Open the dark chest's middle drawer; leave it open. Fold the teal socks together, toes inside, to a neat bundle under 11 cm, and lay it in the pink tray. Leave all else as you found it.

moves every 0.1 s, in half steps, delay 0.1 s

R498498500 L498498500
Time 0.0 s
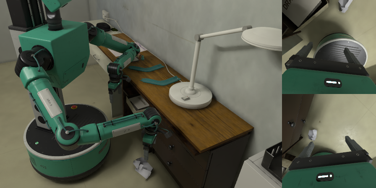C534 R515726455500600499464500407110e426675428 L462725573499600500463500407110e489676661

R498492500 L500492500
R500478500e502482502 L500480500e500482500
R500462500e502464502 L498464500e500464500
R498450500e502456502 L498452500e502456498
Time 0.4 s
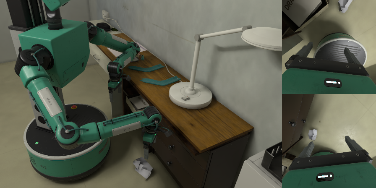C534 R515723455500600499464500407110e426673428 L463722573499600500463500407110e489674661

R498452500e502458500 L498452500e502458498
R500456500e502460502 L500456500e502460498
R498464500e502462504 L500464500e500462500
R498478500e500470504 L498476500e496468500
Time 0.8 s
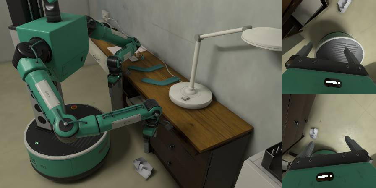C534 R515713455500600499464500407110e426664428 L463712573499600500463500407110e490665661

L498492500
hold
hold
hold
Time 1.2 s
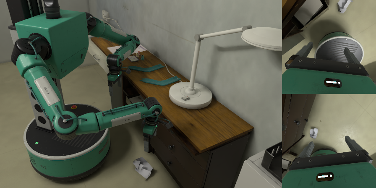C534 R515711455500600499464499407110e426660428 L462711573499600501463500407110e489661661

hold
R481510490499494492460
R459528479496490486460
R438542469494484481460
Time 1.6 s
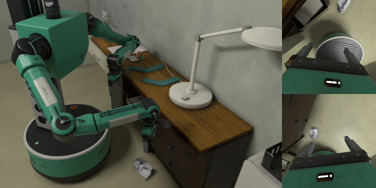C534 R512713453504600499466500406095e424661426 L463711573499600500463500407110e489661661

R427550467493480477479
R423554463495480474500
R421556463495480474500
R421554463497480474500
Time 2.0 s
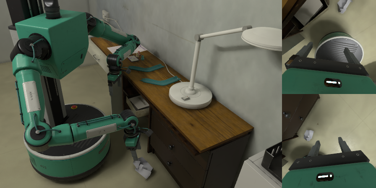C534 R497725446522597496480500402064e401664416 L462710573499600500463500407110e489661661

R423552465499478474500
R423552465499478472500
R425550467499480474500
R436542472499484478500
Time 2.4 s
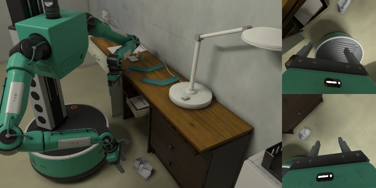C534 R480737438541591499497500400064e376662410 L462710573499600500463500407110e489661661

R455530481500488484500
R474516489499494492500
hold
R498498500
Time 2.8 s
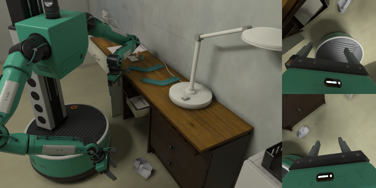C534 R472742434550587502504500400064e363658408 L462710573499600500463500407110e489661661

R498498502500500500500
B500500501
B500499508
B500497522
B500495538
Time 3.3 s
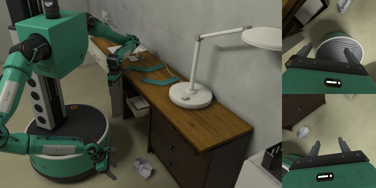C534 R473742435550587503505500400064e364658407 L462710573499600500464500407110e488661662

B500493551
B501491560
R500498500 B501490566
B500490568
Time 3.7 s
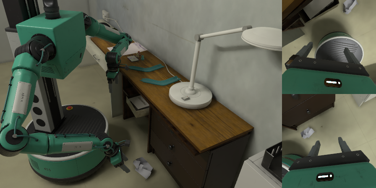C534 R489742447549587510520500402064e386658404 L459710583499600500478500403110e471661674

B500491567
B501492561
B501492554
B500494541
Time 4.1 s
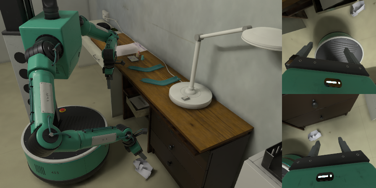C534 R509742468546587519539500408064e416658405 L451710595499600500497500400110e446661687

B500497525
hold
hold
hold
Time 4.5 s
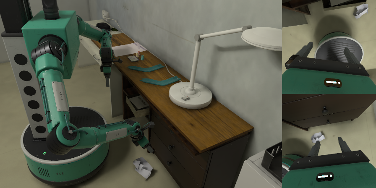C534 R515742478544587523546500411064e428658407 L448710599499600500506500400110e434661690

R501500503
R516508509
R534518519
R551530530
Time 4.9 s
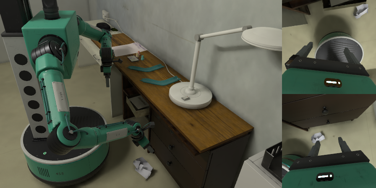C534 R517743478544587523546500411064e429660408 L448710599499600500506500400110e434661690

R566540536500498500500
R572542538
R568540537
R553532530
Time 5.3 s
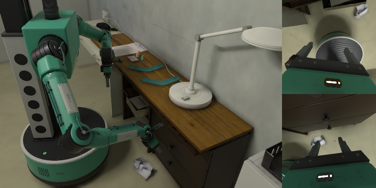C534 R530752486544587524547500412064e439669420 L448710599499600500506500400110e434661690

R539522523
R522510511
hold
hold
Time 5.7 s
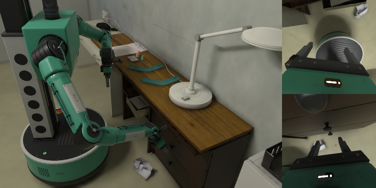C534 R539758491544587524547500412064e445674428 L448710599499600500506500400110e434661690

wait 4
R497496501
hold
hold
R500498500
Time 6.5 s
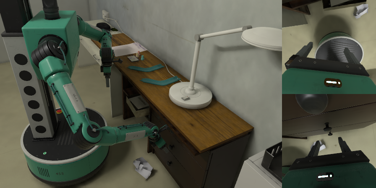C534 R539757491544587524547500412064e445674428 L448710599499600500506500400110e434661690

hold
R507500504
R522506511
R532514517
R537518521500502500500
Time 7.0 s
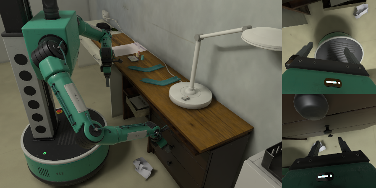C534 R543759492544587524547500412064e447674430 L448710599499600500506500400110e434661690

R536518520
R529518516
R522520511
R520520509
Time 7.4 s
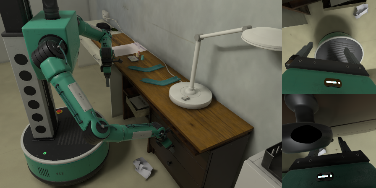C534 R550763496544587523546501411064e452677439 L448710599499600500506500400110e434661690

R516516508
hold
hold
R498498499499500497460
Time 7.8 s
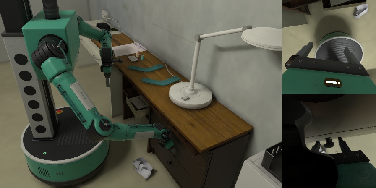C534 R553766497544587523546500411064e455679444 L448710599499600500506500400110e434661690

R498498499498500499460
R498498499500500500460
R500498500500500500460
hold
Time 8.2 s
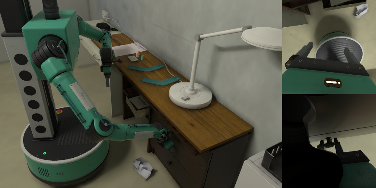C534 R552766498544587523546500411034e455679443 L448710599499600500506500400110e434661690

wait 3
R480498489e493494483
R457498477499500504500
R435498466496500505500
R425498460496500507500
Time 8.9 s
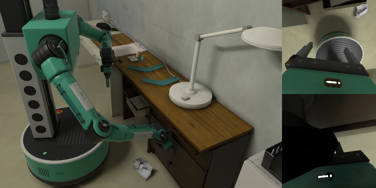C534 R549766496544587523546500411034e453678440 L448711599499600500506500400110e434661690

R423498458497500510500
R425498459496500511500
R425498459497500510500
R425498459497500510500
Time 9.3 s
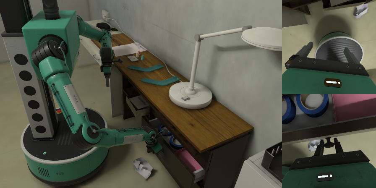C534 R533766488540589520546499411034e443676428 L448710599499600500506500400110e434661690

R435498462497500510500
R447498468498498508500
R462498475498498506500
R471498480498498506500
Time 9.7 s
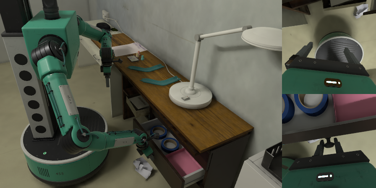C534 R519767481536591519546500411034e435672420 L448710599499600500506500400110e434661690

R477498482
R478498482496500505500
R485498487
hold
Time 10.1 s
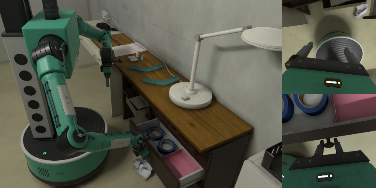C534 R514767478535592518546500411034e432671417 L448710599499600500506500400110e434661690

hold
R498498493499500502526 L516488497500514500460
L533474494500528500460
L542468493500536500460
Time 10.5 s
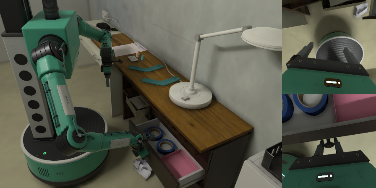C534 R513767478534592517546500411037e432670417 L449710599499600500501500400095e436660690

R498494499 L546468494500538500460
R489478494 L546468494500538500473
R480462491e492470474 L547468492501538498500
R476448490 L545468492501538498500
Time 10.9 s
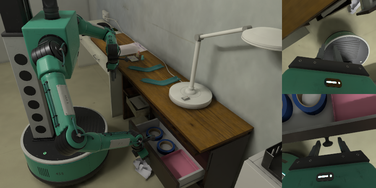C534 R512765476533593517546500411060e431669415 L460703597499600500473500404028e443655688

R477438488499498502500 L546468494500538500500
R478426491496500505500 L547470492500536500500
R485412493495500509500 L547472492501536498500
R489404494494500511500 L549474493501538498500
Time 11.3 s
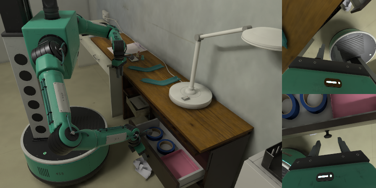C534 R507752474532593516546500411060e428660408 L470696595499600500447500415028e450650685

R493402496494500513540 L549476493500538500500
R501402496494500513540 L544478493500538500500
R510402495494498513538 L544482493501538498500
R521404494494498513500 L544484493501536498500
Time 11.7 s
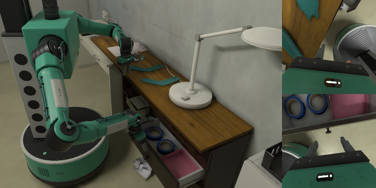C534 R506731473524596511546499411090e430650404 L481691594499600501425500434028e456645682

R531406495493500515500 L544486493500536500500
R537408495493500515500 L544488493500538500500
R537414497494500513500 L544488493498538499500
R531428495495500509500e540486513 L544488493498538499500e520480485
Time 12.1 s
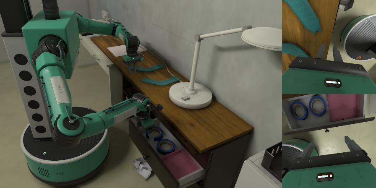C534 R512710471513599507546500411106e436646405 L491688592500600501409500458028e461642679

R520448498496500507500 L546490494501538498500
R511470499 L547490492501538498500
L545490492501536498500
L542490493500536500500
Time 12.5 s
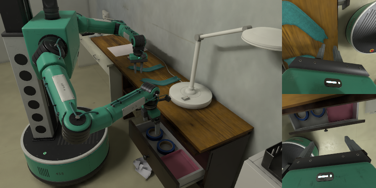C534 R517699471508600504546500411106e442643407 L502687591500600500401500487028e465638676

L540490494500532500500
L524494497499518497500
L506498500499506497500
hold
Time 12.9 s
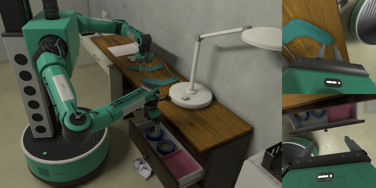C534 R517699471508600504546500411106e442643407 L510685589500600500400500508028e468636672

L497498501500500500500
L497502501
L495520503
L492540506500502500500
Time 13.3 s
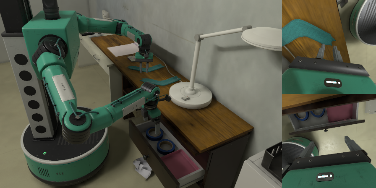C534 R517699470508600504546500411106e442643407 L510685589500600500400500509028e468636672

L492550506
L496546505
L497542503
L499534502
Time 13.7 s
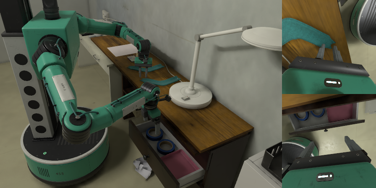C534 R517699470508600504546500411106e442643407 L508695590500600500400500510028e466641673

L498520499
hold
hold
L499500502500500500490
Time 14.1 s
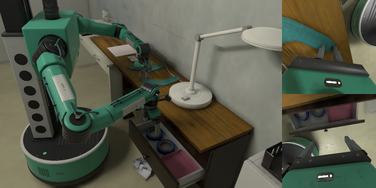C534 R517699470508600504546500411106e442643407 L508700590500600500400500510028e466643673

L499500502500500500490
L497498501500500500490
L497498501500500500491
L499500502500500500491
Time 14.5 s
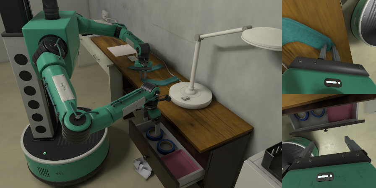C534 R517699470508600504546500411106e442643407 L508700590500600500400500510018e466643673

L500500500500500500491
hold
hold
L497498501500500500495
hold
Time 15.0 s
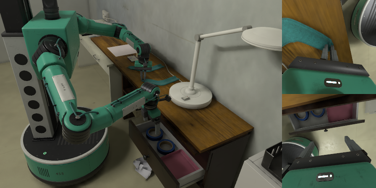C534 R517699470508600504546500411106e442643407 L509700590500600500400500510003e466643672

hold
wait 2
L499500502500500500490
L497498503
hold
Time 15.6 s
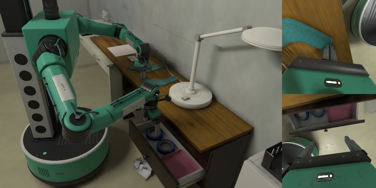C534 R517699470508600504546500411106e442643407 L508700590500600500400500510002e466643673

hold
hold
L502482501
L506462500
L517446499e514470496
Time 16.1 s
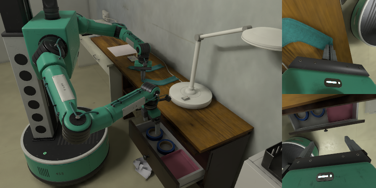C534 R517699471508600504546500411106e442643407 L508699591500600500400500510002e466642673

L528438499
L542430499
L552428500
L560426503
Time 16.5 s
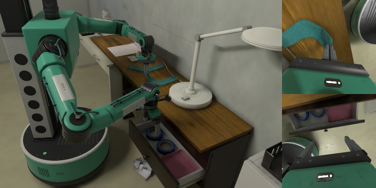C534 R517699470508600504546500411106e442643407 L515686590500600500400500510002e469636671

L560426503
L563428506
L566430505
L565432507
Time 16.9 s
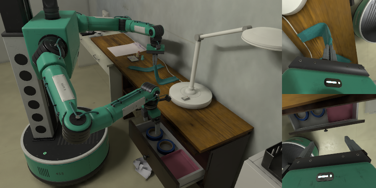C534 R517699471508600504546500411106e442643407 L529670591499600500400499510002e475627665

L565432507
L565430507e524454459
L562432510e522452459
L555436512e519456462
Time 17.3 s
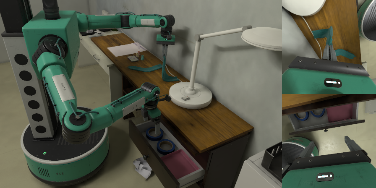C534 R517699470508600504546500411106e442643407 L544655592499600500400499510002e480618657

L547442511
L541444516
L534446524499500497500
L519456544499500491500
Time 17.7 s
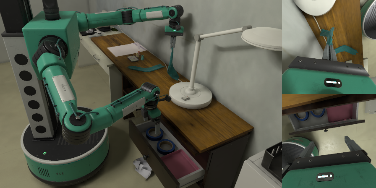C534 R517699470508600504546500411106e442643407 L555642595500600500400500510002e484609650

L504468564499500485500
L490482577498500480500
L480494582498498480500e456510589
L474498584498498480500
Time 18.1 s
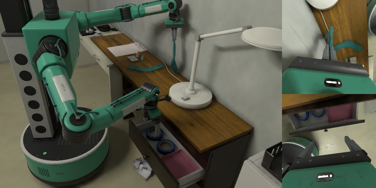C534 R517699471508600504546500411106e442643407 L557635607510600499401510510002e479607659

L473498582497498482500
L474498578497498482500
L478498573499498483500
L483498558500500487500
